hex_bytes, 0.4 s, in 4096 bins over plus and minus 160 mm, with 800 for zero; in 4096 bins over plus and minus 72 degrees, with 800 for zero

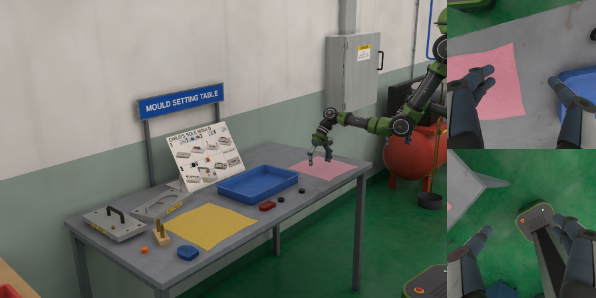R 917 707 2225, 0 100 0, 98 0 18, 100, tips 0 -59 146, 12 58 147, -12 58 147. L 455 730 2055, 0 100 0, -89 0 -45, 89, tips 0 54 145, 12 -52 147, -12 -52 147. Base. Camera 833, -2 30 95, 100 5 0

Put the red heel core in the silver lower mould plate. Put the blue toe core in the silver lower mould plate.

8047F680380080080034D8008008008008008008008008007FA8088088008008004BA800800800800800800800800800940B1A848
